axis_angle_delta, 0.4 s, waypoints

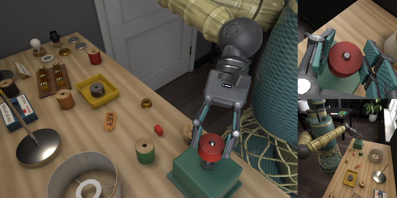R 421 395 170, 24 76 -60, 95 -30 0, 49. Camera 495 660 547, 12 -71 -69, -99 -12 -6

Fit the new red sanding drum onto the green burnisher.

position: 0.0 0.0 -4.2; rotation: -0.32 0.88 0.35 0.1; gripper: 4.0
